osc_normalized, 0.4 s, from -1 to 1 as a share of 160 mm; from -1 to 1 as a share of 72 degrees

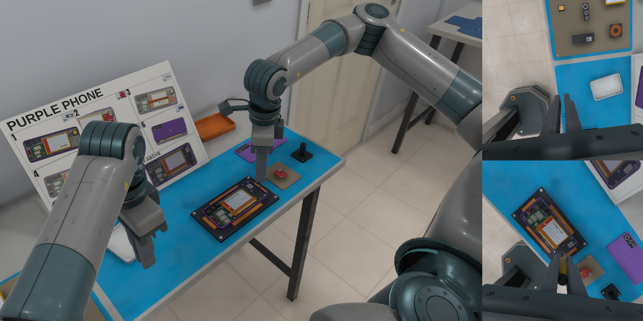R 513 41 930, 0 0 -100, 65 -76 0, 14. L 477 391 975, 0 0 -100, 100 0 0, 9. Base. Camera 83 537 1545, 53 -53 -66, -70 -71 0

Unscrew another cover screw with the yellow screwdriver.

[-0.003, -0.004, 0.001, -0.006, 0.001, -0.673, 1.00, -0.003, -0.001, 0.002, 0.000, 0.000, 0.000, 0.85, 0.000, 0.000, 0.000]
